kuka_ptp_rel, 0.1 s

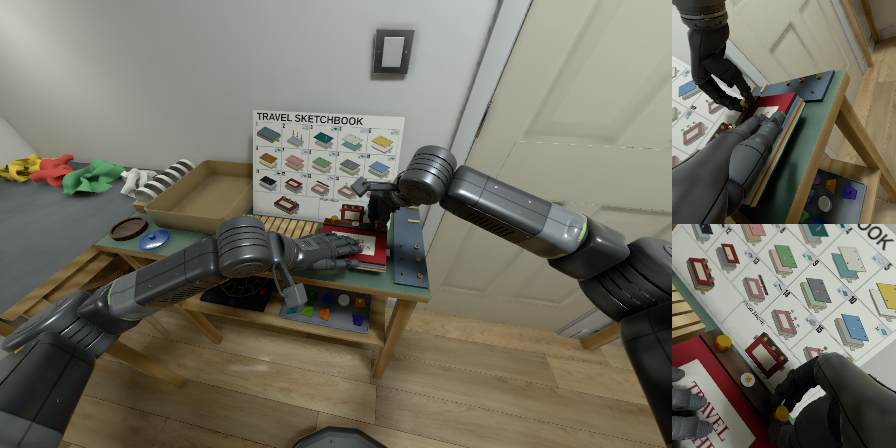R joints 92 31 -73 98 57 -78 53, 588 -65 878, 0 5 -100, 97 23 1, 12, tips 14 33 124, 25 59 125, 6 62 126, -10 42 56, -22 42 51. L joints 66 41 -57 126 54 -72 26, 453 55 832, 9 -8 -99, -67 73 -12, 30, tips 56 -104 75, 27 -143 96, 4 -153 102, -18 -145 98, -40 -123 85. Torso joints 173. Base. Head 4 33. Camera 171 7 1259, 73 6 -68, 7 -100 -1

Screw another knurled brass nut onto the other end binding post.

R: PTP_REL {A1 -0.18, A2 0.54, A3 0.35, A4 -0.46, A5 1.74, A6 1.83, A7 -4.02}
R: GRIP(9.9)
L: GRIP(14.7)
